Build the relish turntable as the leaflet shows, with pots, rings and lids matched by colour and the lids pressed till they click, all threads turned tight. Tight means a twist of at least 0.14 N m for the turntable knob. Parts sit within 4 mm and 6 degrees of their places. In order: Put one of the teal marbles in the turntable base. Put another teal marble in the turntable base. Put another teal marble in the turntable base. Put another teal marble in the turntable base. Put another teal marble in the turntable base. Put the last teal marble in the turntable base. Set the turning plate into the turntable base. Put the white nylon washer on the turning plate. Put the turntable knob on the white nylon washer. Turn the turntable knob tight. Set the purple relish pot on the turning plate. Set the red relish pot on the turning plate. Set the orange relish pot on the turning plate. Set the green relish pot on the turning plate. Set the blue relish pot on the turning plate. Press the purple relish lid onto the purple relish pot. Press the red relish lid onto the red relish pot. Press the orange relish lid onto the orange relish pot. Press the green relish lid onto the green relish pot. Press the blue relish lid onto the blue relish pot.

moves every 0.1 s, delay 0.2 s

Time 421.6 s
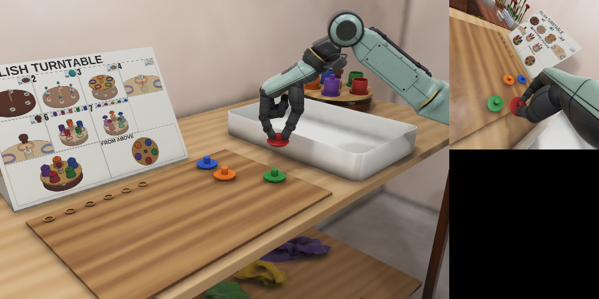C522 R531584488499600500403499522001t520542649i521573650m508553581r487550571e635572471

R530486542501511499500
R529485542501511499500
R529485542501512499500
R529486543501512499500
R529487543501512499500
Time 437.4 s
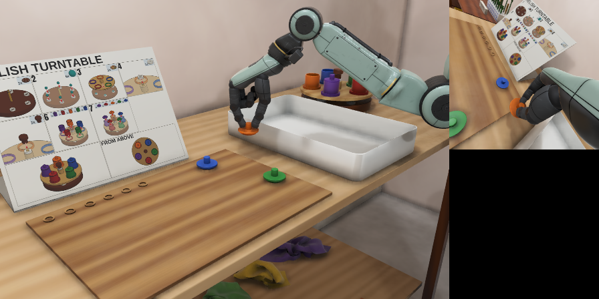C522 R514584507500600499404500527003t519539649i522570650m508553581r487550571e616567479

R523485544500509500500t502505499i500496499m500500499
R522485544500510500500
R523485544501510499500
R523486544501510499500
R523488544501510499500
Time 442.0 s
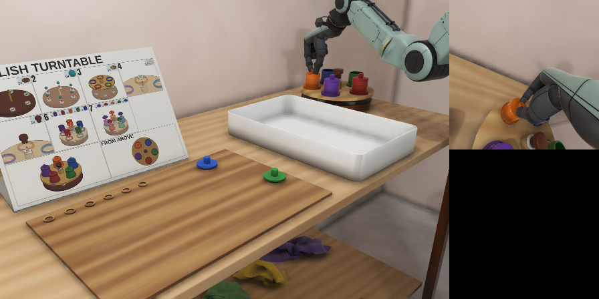C522 R575579624498600504460495592002t519541648i522569650m508554577r487551568e625553523

R501498500
R500496500
R500495500
R500496500
R500497500
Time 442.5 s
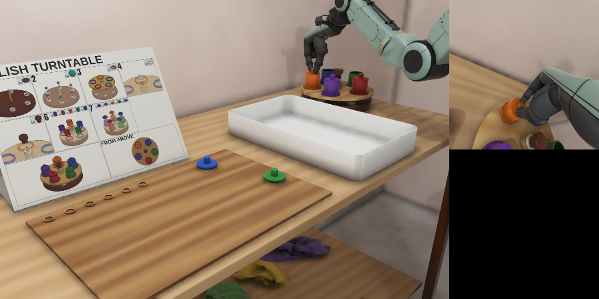C522 R575578624499600504460496592002t519541649i522569650m508554577r487551568e625553524

hold
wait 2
R500500500
R500501499
R500502499
R500503500t503513496i502488496m500500499
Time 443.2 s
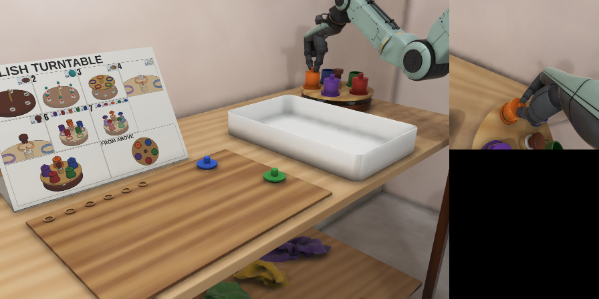C522 R575577624499600504460496592002t519541649i522569650m508554577r487551568e625553524

R500502500
R500501500t502510497i501491497
Rt500503499i500497499
R500499500t499500500i500501500m500500501
R500497500t499499500
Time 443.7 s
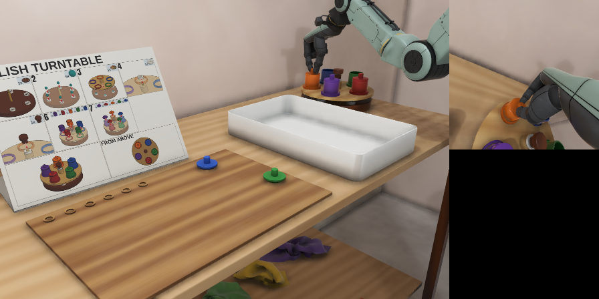C522 R575578624499600504460496592003t520540649i521570650m508554576r487551568e625553523

R500496500t500499500
R500494499t500499500i500500499
R500492499t500497500i499503500
R500488500t500495500i499507500m500499503r500499503
R500485500t500497500m500499506r500498507
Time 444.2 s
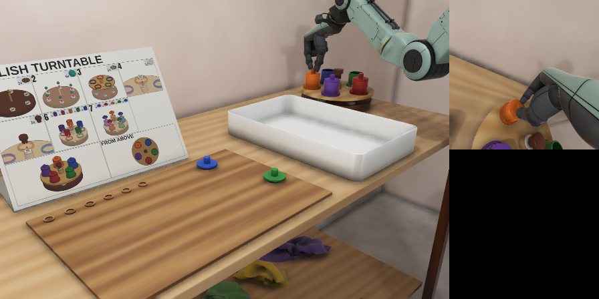C522 R575576624499600504460496592006t519538649i521572650m508554577r487551568e625553524

R500487500m500498508r500497508
R500492500m499499506r500499506
R500496500m499501504r500499505
R500498500m500500503r500500503
Rm500500503r500500502
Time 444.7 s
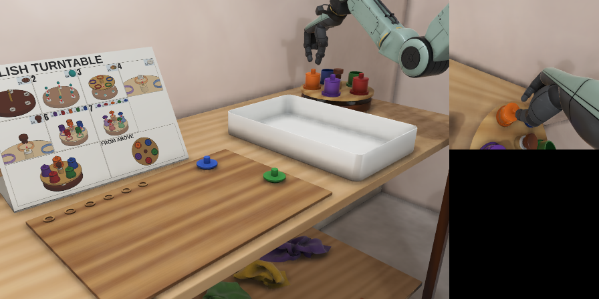C522 R575570624499600504460496592011t519535649i521578650m508552586r487549578e624551526

hold
Rm500500502
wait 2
R498500494500498500500t500498500i499502500
R496500486500497500500
R492500474500495500500i500501500
R488500463499492500500
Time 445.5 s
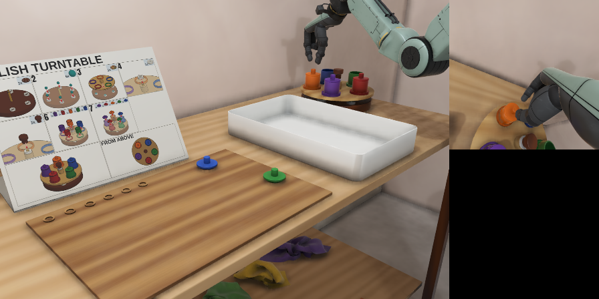C522 R574570622499600504459496591013t519534649i520579650m508552590r487549579e624553524

R484499456499490500500
R483500452499490500500
R483501450499490500500
R484501450499489500500
R484500451499489499500
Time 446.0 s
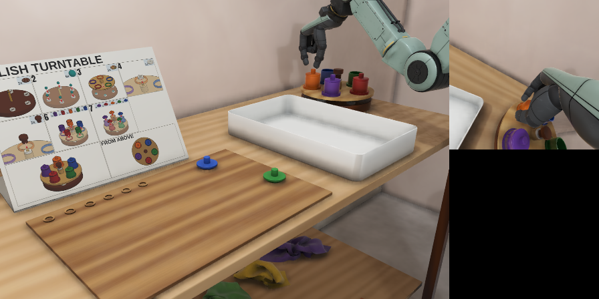C522 R567570600498600504445496583014t519533649i521579650m508552590r487549579e625560511

R483500451498489499500
R482501450498489500500
R483502450499489500500
R483502450499489500500
R483503451499489500500
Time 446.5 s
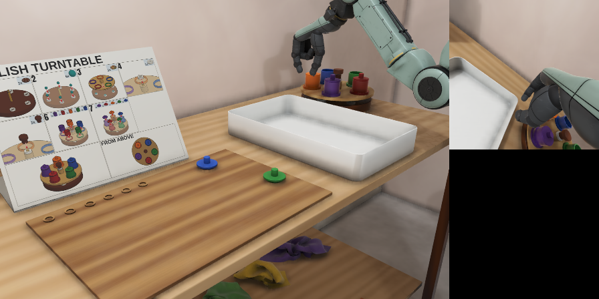C522 R558570573498600503429497570014t519533649i521579650m508552590r487549579e626566498

R483505451498489499500
R483507451498490499500
R483508451499490500500
R484509451499489500500
R484510451499489500500
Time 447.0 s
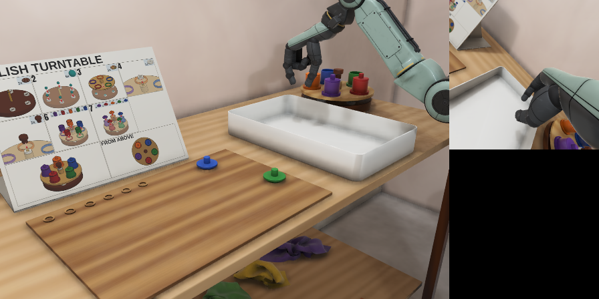C522 R549573545499600502416498555014t519533649i521579650m508552590r487549579e628570486

R484511452499490500500
R484513453499490500500
R484513453499490500500
R484514452499490500500
R484514453499489500500
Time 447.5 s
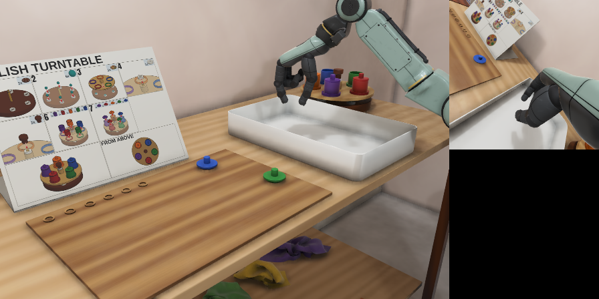C522 R540579518499600502407499537014t519533649i521579650m508552590r487549579e632572477

R484515453499489500500
R484515453499490500500
R484514453499490500500
R484514454499490500500
R485514457499491500500
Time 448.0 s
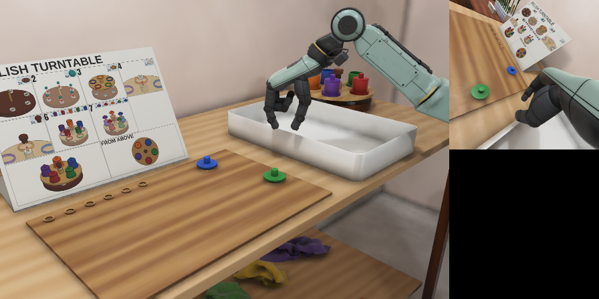C522 R532586494500600501402500520014t519533649i521579650m508552590r487549579e634572472

R487512461499492501500
R491508472499494501500
R494504484499496500500
R497502493
hold
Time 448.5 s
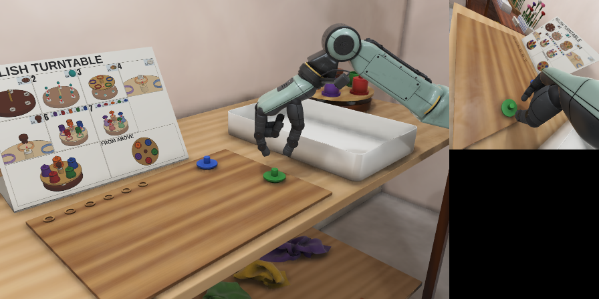C522 R525593472500600501400500504014t519533649i521579650m508552590r487549579e632572469

R500500500499500501500
hold
hold
hold
hold
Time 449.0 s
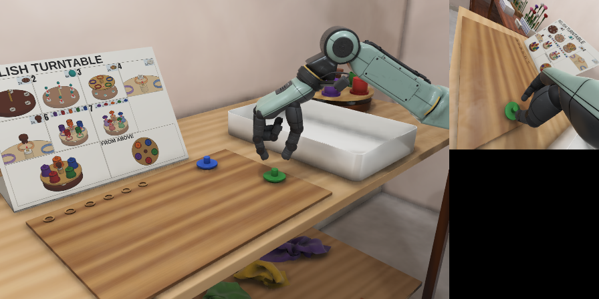C522 R525593471500600500400500503014t519533649i521579650m508552590r487549579e633572469

R500506500
R500512500
R500516500
R500517500
R500514500
R500509500
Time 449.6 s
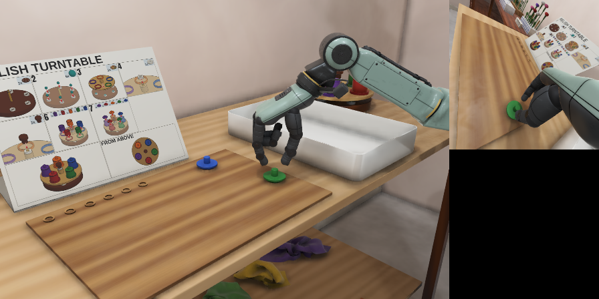C522 R524599471500600500400500503014t519533649i521579650m508552590r487549579e635573469

R500504500
hold
hold
Rt501502500i500498500
Rt500506500i500495500
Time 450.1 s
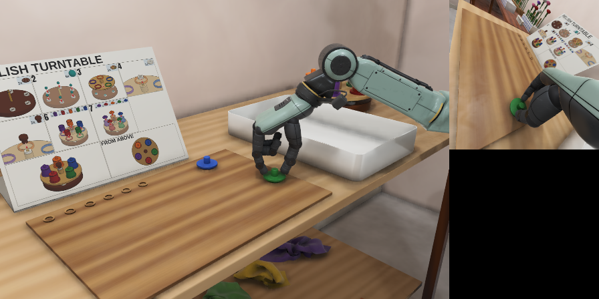C522 R524602471500600500400500503014t519533649i521579650m508552590r487549579e636573469

Ri500495500
Rt500505500i500494500
Rt500504500i501494500
Rt500504500i501494500
Rt500500499i500498500
Rt501504498i501496498m500500499r500500499
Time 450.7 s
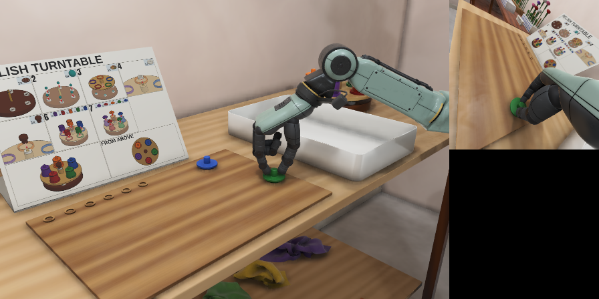C522 R524602471500600500400500503004t519540649i521572651m508552590r487549579e636573469

Rt501505498i501495498m500499496r500500496
R500497500t501506499
R500493500m500500496r500500496
R500488500m500500496r500500497
R500485500i500495499m500500496r500501497
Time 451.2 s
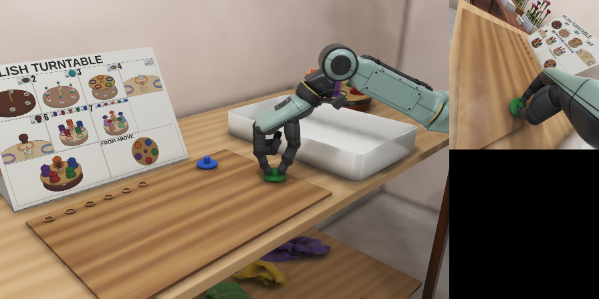C522 R525601471500600500400500503002t520540648i522571650m508552586r487549576e636573469

R500487500
R500491500m500501498r500501498
hold
R500499500
hold
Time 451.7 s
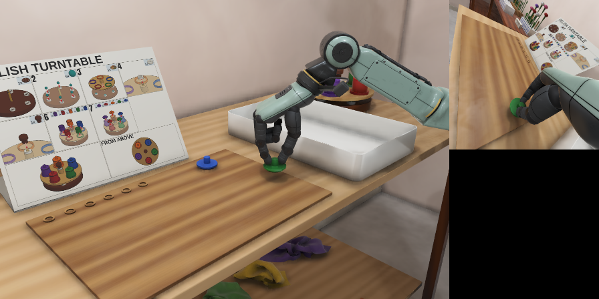C522 R525595471500600500400500503002t520540648i521571651m508552581r487550572e634572469

hold
R503497505500501500500
R507493512500503500500
R513487522500505500500
R518482531500507500500
R521478537500509499500
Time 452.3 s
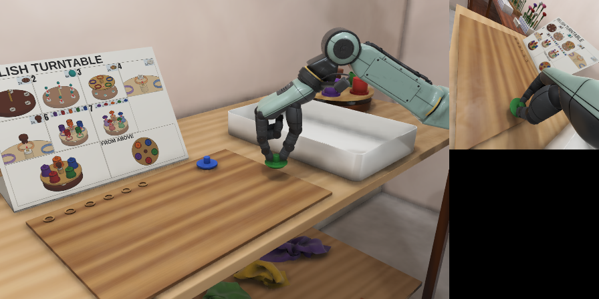C522 R527593474500600500400500506002t520540649i521571651m508553581r487550571e635573470

R523476540500509499500
R523475542501509499500
R523476542501510499500
R523476541501510499500
R523475541501510499500
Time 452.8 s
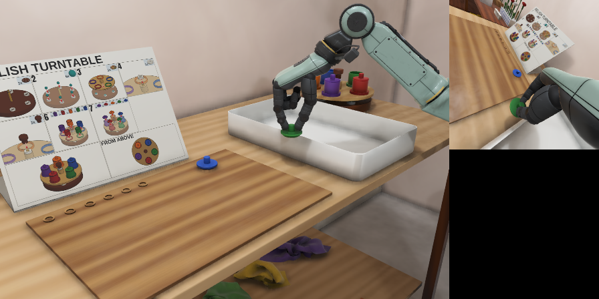C522 R539580496500600500403500522002t520540649i521571651m508553581r487550571e636573473

R523475542500510499500
R524476542500510499500
R524479543501510499500
R525482544501510499500
R526487545501511499500
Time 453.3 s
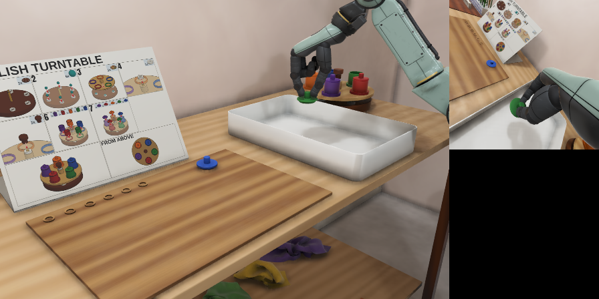C522 R552567519499600499409500540002t520540649i521571651m508553581r487550571e632571480

R526492546501511499500
R526496547500511499500
R526499547500511499500
R526500547501511499500
R526500546501511499500
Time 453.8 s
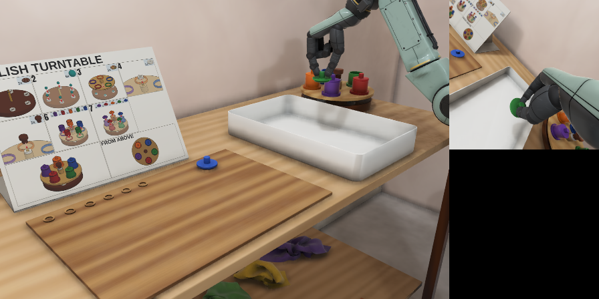C522 R564562541500600499417500556002t520540649i521571651m508553581r487550571e631570488

R527499546501511500500
R527500547501511500500
R526500547501512499500
R526500547501512499500
R526499547501511500500
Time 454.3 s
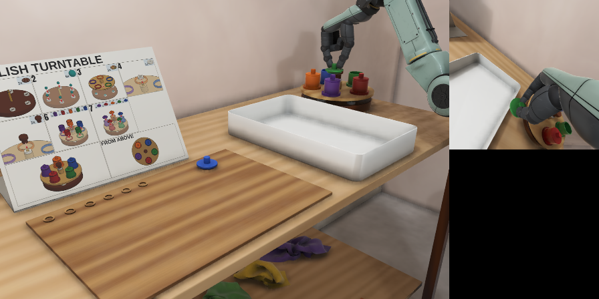C522 R580562570499600499433500574002t520540649i521571651m508553581r487550571e633567501

R527499547501511500500
R527500547501511499500
R526501547501511499500
R526503546501511500500
R526506546502511500500
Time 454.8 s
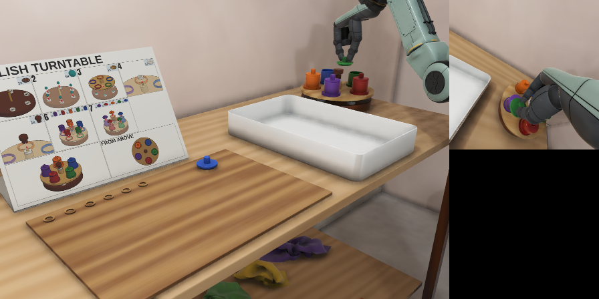C522 R595562596500600499449501586002t520540649i521571651m508553581r487550571e635561514

R526510546502511499500
R525513545501511499500
R523515542501510500500
R521515536502509500500
R515512525502507499500
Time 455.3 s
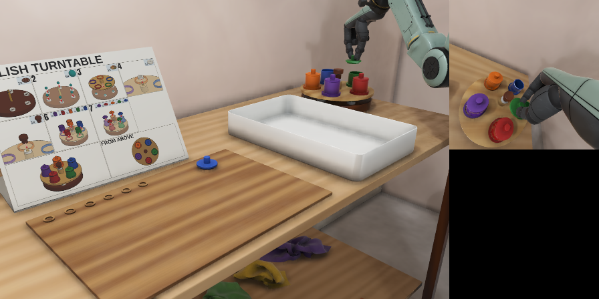C522 R609567621500600498468502595002t520540649i521571651m508553581r487550571e639556525

R508507515502504499500
R503503507
R501501503501501500500
hold
R500500500
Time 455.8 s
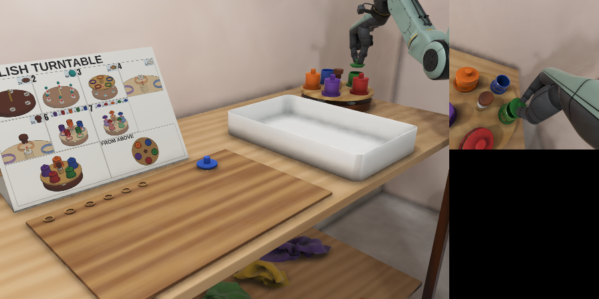C522 R614572631500600500476500597002t520540649i521571651m508553581r487550571e640554527

hold
hold
Rt501508498i502491497m500500499
Rt501512497i502487496m500501498r500501498
Ri502487495m500500497
Rt501513496m500500497r500501497
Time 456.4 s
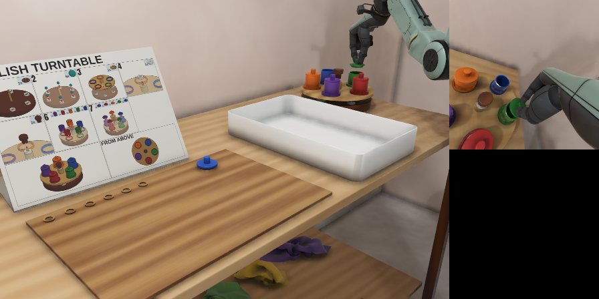C522 R614572631500600500477500597002t520541648i522570650m508553580r487550571e640554527

Rm500500497
Rm500501498
hold
hold
R500505500
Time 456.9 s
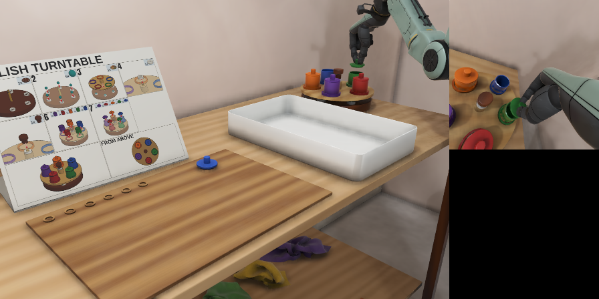C522 R614572631500600500477500597002t519541648i521570650m508554576r487551568e640554527

R499510500
R499513500
R500513500
R500511500
R500509500
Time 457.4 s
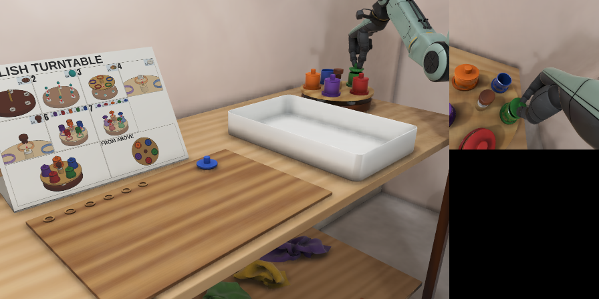C522 R614577631500600500477500597002t519541648i521570650m508554576r487551568e640555525

R500508500
R500509499
R500508499
R500505500
R500501500
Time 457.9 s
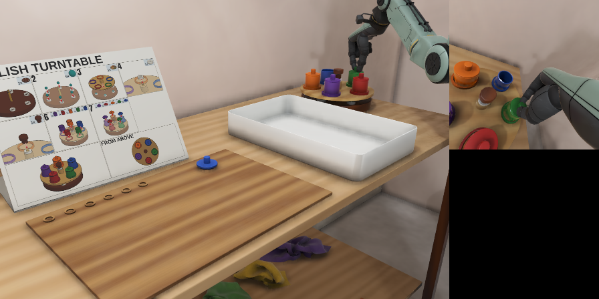C522 R614579631500600501477499597002t519541648i522570650m508554576r487551568e640556525

R500498500
R500496500
R500494500
Rt503512497
hold
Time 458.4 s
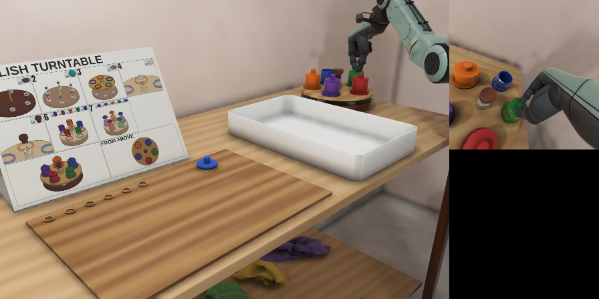C522 R614578631500600500477500597002t519541648i521570650m508554576r487551568e640555525

hold
R500499500
hold
hold
hold
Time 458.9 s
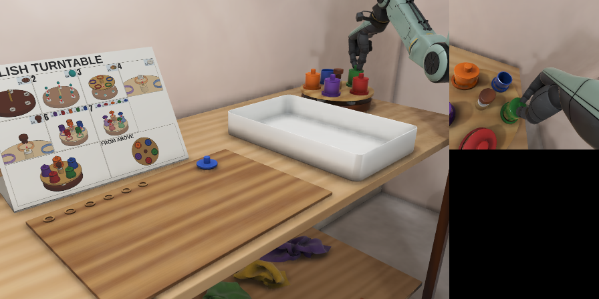C522 R614577631500600500477500597002t520541649i522570650m508554576r487551568e640555525

R500500499
R500501498
R500502499
R500503500
hold
R500501499t501510497i501491497
Rt500503499i500497499
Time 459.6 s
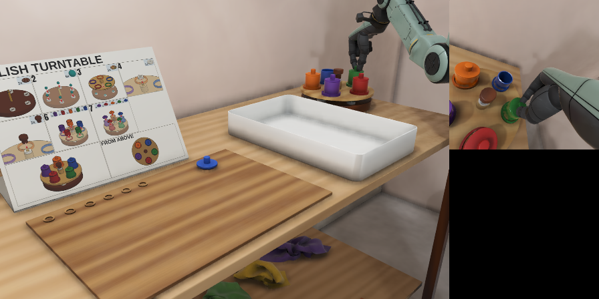C522 R614578631500600500477500597002t520541649i522570650m508554576r487551568e640556525

R500499500t500499500i500501500
R500497500
R500496500t500499500
R500495500i500501500
R500492500t500497500i499503500
